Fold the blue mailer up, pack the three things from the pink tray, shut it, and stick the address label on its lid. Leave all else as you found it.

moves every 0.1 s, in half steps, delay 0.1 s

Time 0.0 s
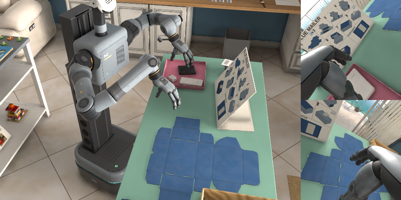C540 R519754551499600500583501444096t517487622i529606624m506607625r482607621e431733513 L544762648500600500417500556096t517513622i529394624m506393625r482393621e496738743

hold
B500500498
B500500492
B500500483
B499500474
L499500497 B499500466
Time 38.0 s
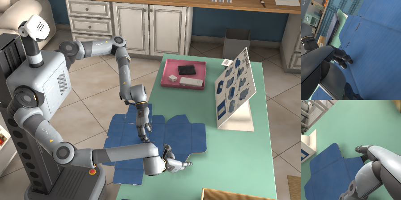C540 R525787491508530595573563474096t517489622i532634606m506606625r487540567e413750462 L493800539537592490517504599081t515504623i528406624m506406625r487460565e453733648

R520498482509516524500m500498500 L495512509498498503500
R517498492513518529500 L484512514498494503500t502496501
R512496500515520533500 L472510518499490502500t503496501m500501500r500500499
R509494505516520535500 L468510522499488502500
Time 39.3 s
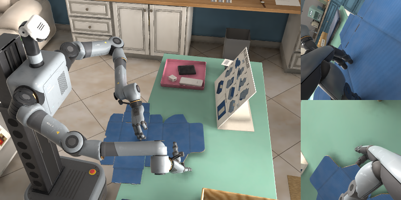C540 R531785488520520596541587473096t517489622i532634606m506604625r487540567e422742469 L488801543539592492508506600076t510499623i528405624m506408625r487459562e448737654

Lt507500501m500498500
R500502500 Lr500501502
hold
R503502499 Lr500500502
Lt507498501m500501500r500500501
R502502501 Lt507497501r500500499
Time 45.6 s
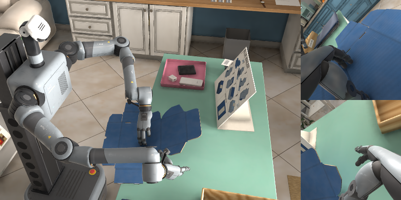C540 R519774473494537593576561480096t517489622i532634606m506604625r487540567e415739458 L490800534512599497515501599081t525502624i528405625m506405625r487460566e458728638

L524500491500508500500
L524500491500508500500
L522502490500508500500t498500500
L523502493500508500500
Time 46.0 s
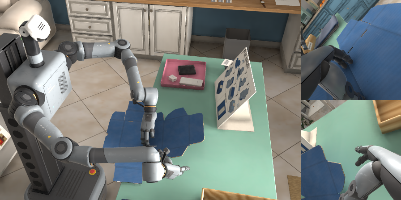C540 R519774473494537593576561480096t517489622i532634606m506604625r487540567e415739458 L495800532512599496522502598081t518502624i528405625m506405625r487460566e460730634

L523500493500508500500t499499500
L524500491500508500500
L520500494500506500500
L497494512500498500500
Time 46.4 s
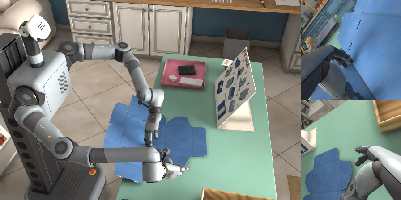C540 R519774473494537593576561480096t517489622i532634606m506604625r487540567e415739458 L500800530511599495528502596080t516501624i528405625m506405625r487460566e461732629

L472486534498488499500e488472554
L460480546498484499500e483466567
L462482543500486500500
L477490526500490500500
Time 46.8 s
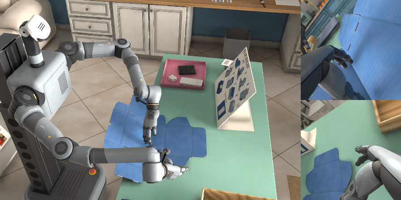C540 R519774473494537593576561480096t517489622i532634606m506604625r487540567e415739459 L497797535512599495522502598080t516501624i528405625m506405625r487460566e459728637

hold
L498502499
L498502499
hold
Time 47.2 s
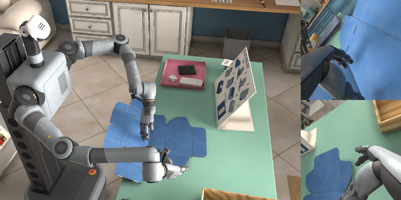C540 R519774473494537593576561480096t517489622i532634606m506604625r487540567e415739459 L494796539512599496517502598080t516501624i528405625m506405625r487460566e457726642

hold
R499498502
R497498501
hold
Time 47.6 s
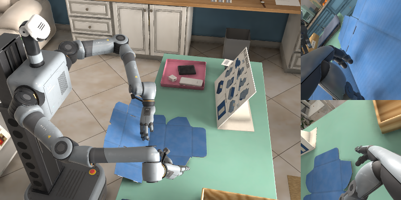C540 R519774473494537593576561480096t517489622i532634606m506604625r487540567e415739458 L494796539512599496517502598080t516501624i528405625m506405625r487460566e457726642

R497498501
hold
hold
R500500500 L500498500
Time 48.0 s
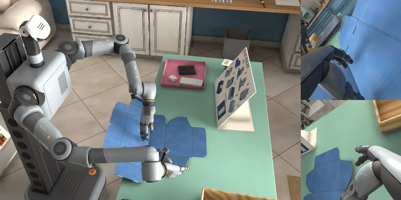C540 R518774473494537593576561480096t517489622i532634606m506604625r487540567e414739458 L494796539512599496517502598080t516501624i528405625m506405625r487460566e457726642

R500488500e503482499 L500488500e501488498
R500472500e503466499 L500470500e501470498
R500456500500500500500e501454498 L500456500e501458498
R499448502e499456497 L499448502e500456500
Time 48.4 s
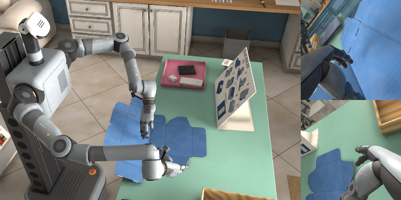C540 R518770473494537593576561480096t517489622i532634606m506604625r487540567e414736458 L494792539512599496517502598080t516501624i528405625m506405625r487460566e457723641

R499452502e498460499 L499454502e500460500
R500458500e500460500 L500458500e500460500
R500462500e500462500 L500462500e501462498
R500462500e500462500 L500462500e501462498
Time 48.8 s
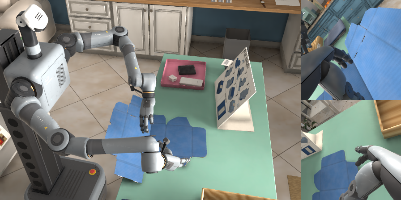C540 R518760473494537593576561480096t517489622i532634606m506604625r487540567e414726457 L494782539512599495517502598080t516501624i528405625m506405625r487460566e457714642

R498470499e501464503 L500470500e501464498
Re502476504 L500484500e502478497
R500498500
hold
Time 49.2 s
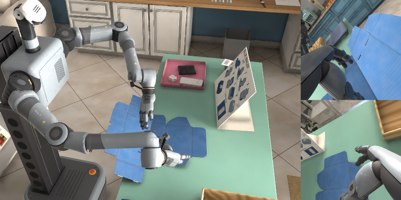C540 R518755473494537593576561480096t517489622i532634606m506604625r487540567e414719458 L494777539512599496517502598080t516501624i528405625m506405625r487460566e457707641

L500500500
hold
hold
Le496526502
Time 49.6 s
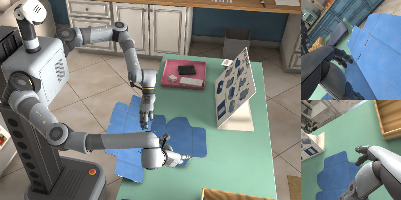C540 R518755473494537593576562480096t517489622i532634606m506604625r487540567e414719458 L494777539512599496517502598080t516501624i528405625m506405625r487460566e457707642

Le491548506
Le488562504
Le486568501
Le485564498
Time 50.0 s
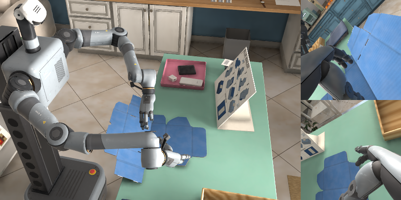C540 R518755473494537593576562480096t517489622i532634606m506604625r487540567e414719458 L494777539512599496517502598080t516501624i528405625m506405625r487460566e455715643

L500500500500500500500e483564494
Le480568487
L502500501e482554487
Le493526493
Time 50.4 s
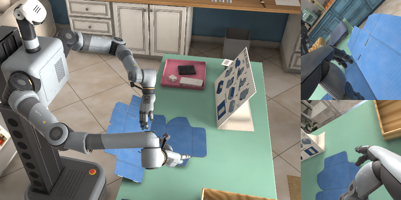C540 R518755473494537593576561480096t517489622i532634606m506604625r487540567e414719458 L493777539511599495518502598080t516501624i528405625m506405625r487460566e451730641

hold
hold
hold
Rr500496500
Rr500500505
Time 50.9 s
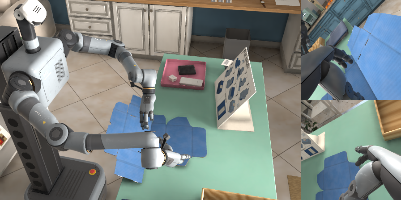C540 R518755473494537593576561480096t517489622i532634606m506604625r487540567e414720458 L494777539512599496518502598080t516501624i528405625m506405625r487460566e450733641

Rr500501507
Rr500502507
Rr500502507
Rr500503507
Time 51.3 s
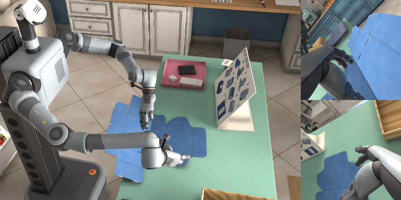C540 R518755473494537593576562480096t517489622i532634606m506604625r487540574e414720458 L494777539512599496518502598080t516501624i528405625m506405625r487460566e450733641

Rr500503507
Rr500504507
Rr500504507
Rr500505507
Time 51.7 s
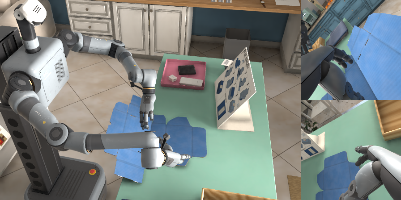C540 R518755473494537593576562480096t517489622i532634606m506604625r487543582e414720458 L494777539512599496518502598080t516501624i528405625m506405625r487460566e450733641

Rr500505507
Rr500506507
R494502501498498499500r500506506 L497500505499496502500t500503500i500497500m500497500
R469512505487490487500r500507506 L491502534493476507500t500509500i500495501m500491500
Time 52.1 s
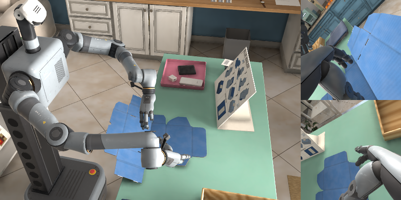C540 R518755473494537593576561480096t517489622i532634606m506604625r487551593e414720458 L494777539512599496517502598080t516501624i528405625m506405625r487460566e450733641

R439526507473482474500r499507506 L484502568486454515500t501509499i501494500m500491500
R417532513467478466500r499508506 L477504587481442519500i500496500
R408534516465474462500r499508505 L475504595480436521500i500496499
R405540517463470461500r499509505e390508449 L474506599479432522500
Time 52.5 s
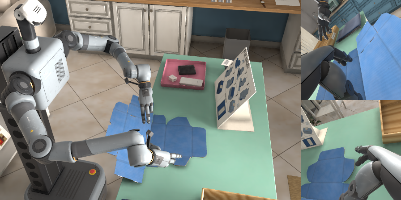C540 R505761475492556582589541481096t517489622i532634606m506604625r486560601e399725447 L490778553504599488482513598096t517510623i529397625m506396625r487460567e441734655

R407542518462470463500r499509504 L474508599479432522500
R407542518460472462500r499509504 L474508599481432523500
R404542519462472463500r499510503 L474508599481432523500e385494558
R404544519462470463500r499510503 L473510598479432522500e375508543
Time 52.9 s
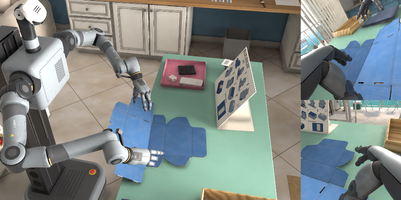C540 R485771478496580560599510493096t517489622i532634606m506604625r485571606e376725438 L485779574497596473434518573096t517511623i529395624m506395625r487460567e419732674

R407548518464472464500r499510502 L473514598479432522500
R430550515473478472500r499511502 L480524575485448517500
R461550509488488485500r499511501 L491538541494472510500
R489554503496496495500r499509501 L501550514498488503500
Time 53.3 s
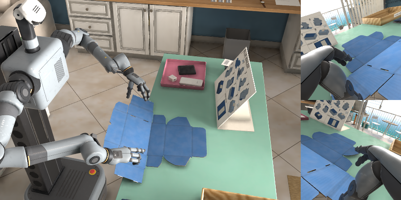C540 R468781481508592539598486512096t517489622i532634606m506604625r484585610e357721435 L479782591499592460408515537096t517511623i529395624m506395625r487460567e394735681

R503556499r499507501 L505552503
R503538499r500505501 L508538498502502501500
R503514499499504502500r500504502 L517516496502504501500
R506502499500506500500r500503502 L525502497500504500500
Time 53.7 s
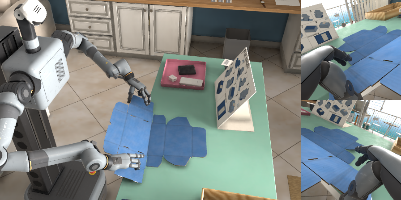C540 R467791481508592539598486513096t517489622i532634606m506604625r483594611e356726437 L480791591499592460408514535096t517511623i529395624m506395625r487460567e391740678

R508500498500506500500r500503501 L527500498500506500500
R508500498500504500500r500504501 L528500496500506500500
R507500500500504500500r500504501 L528500496500504500500
R507500500500506500500r500504501 L528498496500504500500
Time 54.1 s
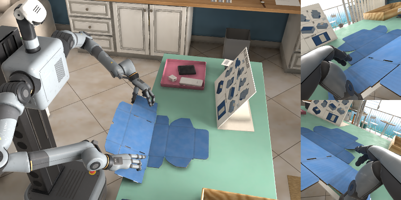C540 R469791481510592538599486509096t517489622i532634606m506604625r483599613e356728438 L487791590497592460409514539096t517511623i529395624m506395625r487460567e398739678

R506500499500506500500r500504501 L528498496500506500500
R506500499500506500500r500504501 L528498496500506500500
R507500497500506500500r500504501 L526498495501504498500
R506500499r500504501 L518500497500504500500
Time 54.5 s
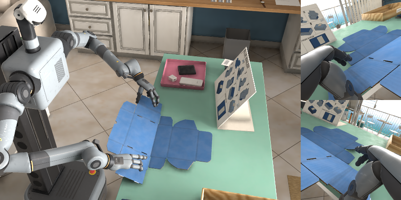C540 R470791480511592538599486504096t517489622i532634606m506604625r482604614e356731438 L493791590495592461411514543096t517511623i529395624m506395625r487460567e405737677

Rr500504500 L508498498498502499500
Rr500504500
Rr500504500 L500500500
Rr500504500 L500500500i500501500
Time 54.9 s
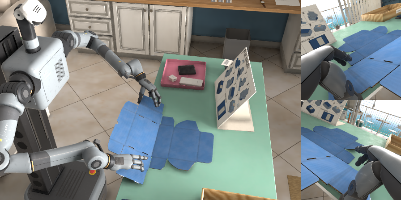C540 R471791480512592538599486503096t517489622i532634606m506604625r482610615e356732439 L494791589495592460411514544096t517511623i529395624m506395625r487460567e407737676

R499474502502502501500r500504500 L498478503502502501500t500495501i499506501m500505500
R497432505505502503500r500504500 L492442509502504501500t500489501i499511501m500511500
R521424496515510514500r500504500 L506446513505516503500t499488501i499512500m500511500
R564448480531524530500r500504499 L533484515509532505500t499495500i500504500m500504500
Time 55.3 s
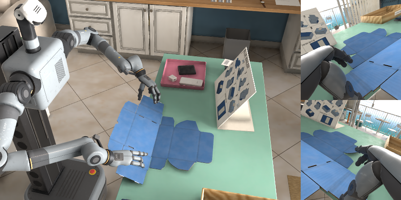C540 R471782481511591540599488501096t517489622i532634606m506604625r481615615e356728438 L494784590494592461412513546083t517503624i528405625m506403625r487460567e408732678

R598474471543532541500r500505499 L551518512509536505500t500496500i500503500m500505500
R609486468548534544500r500504499 L545534507507530504500t500497500m500502500
R603488469547536543500r500504499 L522540502505518503500t501487500i500507500m500507499r500500498
R597488475546536540500r500504499 L505540503t500499500i500499500m500501500r500500501
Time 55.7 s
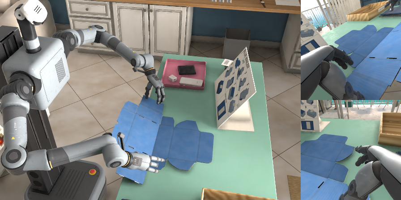C540 R491776475498575566596521479096t517489622i532635606m506604625r481621614e374730439 L502788593482593469425507566071t517497624i528410625m506409625r487460566e420727675

R594500485546538535500r500504499 L498542503t500489500i500505500m500507500r500500499
R594518496545540530500r500504498 L499544502t499505499i500498499m500499500r500500501
R591532504543540526500r500504498 L501542498i500499500
R589536508541540525500r500504498 L503534499t500507500i500497500
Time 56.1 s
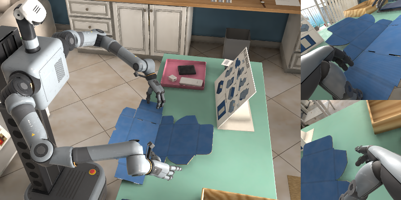C540 R511776474504547588578553468096t517489622i532635606m506604625r480626612e398733450 L502797593481594470426506567063t517492624i527412625m506412625r487460566e421732672

R565528509531532519500 L500528500
R527514505 L499526502
L494530501
R501504494498502499500 Lt497499500
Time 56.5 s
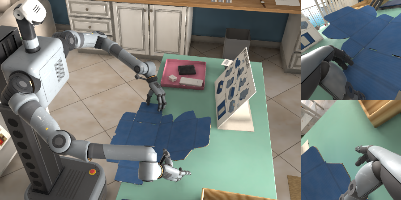C540 R522779476515531594566567467096t517489622i532635606m506604625r480630610e412733462 L503800593482594471426506567070t519497624i527410625m506410624r487460567e422735671

L493530500
Lt497499500
Lt496499500
hold
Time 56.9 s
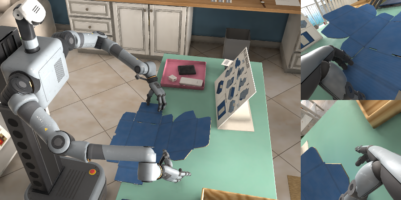C540 R522780475516531594567567467096t517489622i532635606m506604625r480630610e412733462 L503800593481594472426505567071t519497623i527410625m506410624r487460567e423735670

R504502500 Lt495499500
R507504500 Lt495499500
R509504501 Lt494499500
R506504501 Lt494498500
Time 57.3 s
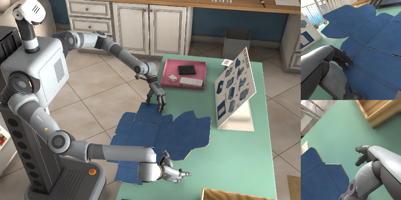C540 R523780475516531594567567466096t517489622i532635605m506604625r480630610e412733462 L503800593481594472426505567071t519497623i527410625m506410624r487460567e423735670

hold
Lt494498500
R505502503
R509502524 L494530501497500498500t494498500
R512504550 L494530501499500502500
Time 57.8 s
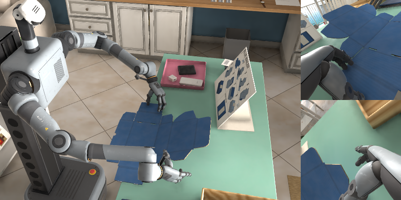C540 R523780475516531594567567466096t517489622i532635605m506604625r480630610e412733463 L503800593481594472426505567070t518497623i527410625m506410624r487460567e423735670

R513504562e494510501 L494532501501500503500t494498500
R514504565e499506502 L494532501501500503500
R513496559
R508488552498500499500 L495532504t494497501m500499502
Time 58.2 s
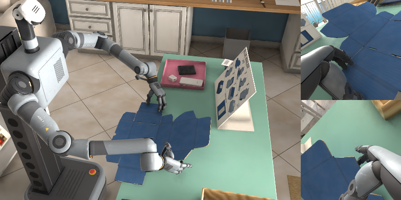C540 R525780488516531594567567466096t517489622i532635605m506604625r480630610e412735463 L503800593479594473425502567071t517498623i527410625m506410623r487460567e424735670

R502472534498500496500
R498462522498498496500 Lt494496500
R499472513 Lt498498500m500500501
Lt500491500i500504500m500504501r500500498
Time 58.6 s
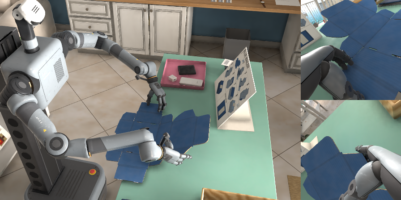C540 R524773495516533593568564465096t517489622i532636605m506604625r480630610e409735461 L503800593480594473425503566071t517498624i527410625m506411624r487460567e424735670

Lt500484500i499507500m500507500r500500497
R506504501 Lt500482500i499508500m500508500r500500497
Lt500484500i500504500m500506500r500500497
Lt500488500i500499500m500504500r500500497
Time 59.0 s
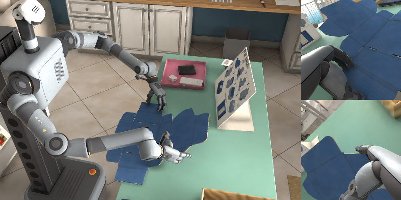C540 R524773495516532593568564466096t517489622i532636605m506604625r480630610e409735460 L503800593480594473426503567066t518497624i527418625m506411624r487460564e424735670

Lt499492500i500496500m500503501r500500497
R509504501500500500500 Lt499494500i500496500m500502501r500500497
Lt499496500i500496500m500501501r500499498
R508504502 Lt499497500m500500501
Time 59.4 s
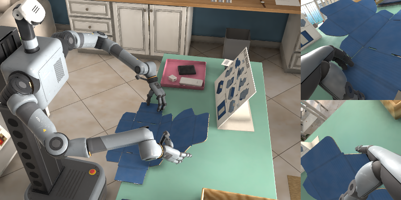C540 R525773495516532593569564466096t517489622i532635605m506604625r480630610e409735460 L503800593480594473426503567067t518496624i527414625m506411623r487460560e424735670

Li500498500r500499501
Lt499498500r500500503
R495496504496498495500 Li500499500m500499501r500500503
R473474509487490483500 Lr500501503
R448456515479484473500 Lt498498500r500501503
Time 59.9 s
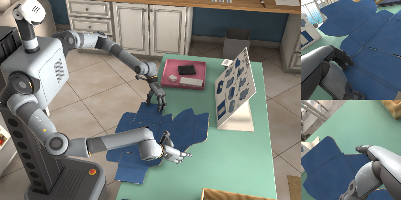C540 R524772495516533593570563466096t517489622i532636605m506604625r480630610e408735460 L503800593480594473426503567069t518497623i527412625m506412623r487459562e424735670

R435452519475480468500 Li500499500
R428460522475476468500
R425466522475474468500e430484453 Lr500500501
R421474522474472470500e432480458
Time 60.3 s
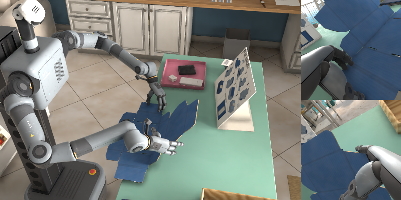C540 R510763499513546588586539467096t517489622i532636604m506604625r480630610e394735449 L503800593480594473426503567070t518497623i527411625m506412623r487460564e424735670

R417484520472470473500
R415494520472470476500
R416504521476470478500
R418512523478470482500
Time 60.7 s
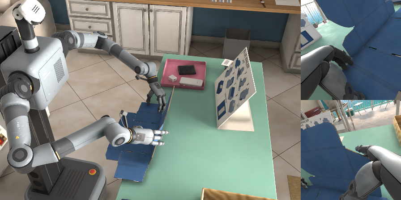C540 R491759502507562578597513481096t517489622i532636605m506606624r480630610e379730441 L503800593480594473426503567070t518498623i527411625m506412623r487460565e424735670

R422520525478470486500
R427528523480470490500
R437538522483472494500
R449546522483472497500
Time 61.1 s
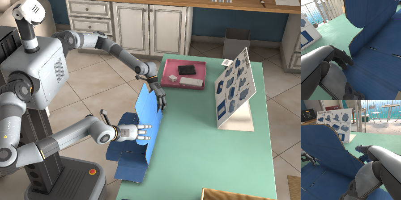C540 R473762507500574567600500501096t517489622i532636604m506606624r480630610e367726437 L503800593480594473426503567070t518497623i527411625m506412623r487460565e424735670

R460552523483474501500
R471554520483474504500
R483554520484476507500
R490552520485480505500
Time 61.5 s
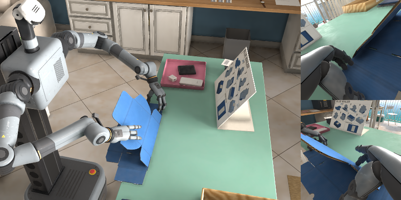C540 R462773511489582556598499521096t517489622i532636604m506605625r480630610e365726437 L503800593480594473426503567070t518497623i527411625m506412623r487460565e424735670

R495550516487486499500
R494550513488492493500
R489552510489498487500
R486552508492502483500
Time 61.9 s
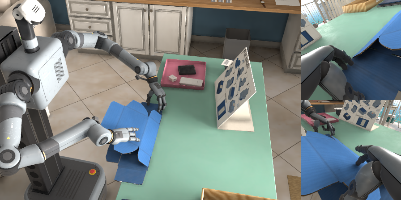C540 R460782514485587546595500531096t517489622i532636604m506606624r480630610e368730438 L503800593480594473426503567070t518497623i527411625m506412623r487460565e424735670

R483552508492504483500
R486546508494504487500
R494530506497502493500
R501514503
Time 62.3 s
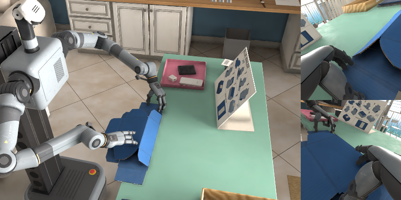C540 R457791515499591541595488530096t517489622i532636604m506608624r480630610e360736441 L503800593480594473426503567070t518497623i527411625m506412623r487460565e424735670

hold
Rr500499501
hold
Rr500498502
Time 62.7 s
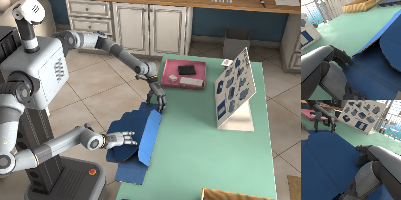C540 R456792515501591541595486530096t517489622i532636604m506607624r480630610e359738441 L503800593480594473426503567070t518497623i527411625m506412623r487460565e424735670

hold
R508496498502502508500r500497502e512486491
R516472493507502519500r500498500
R523448489512504526500r500500499
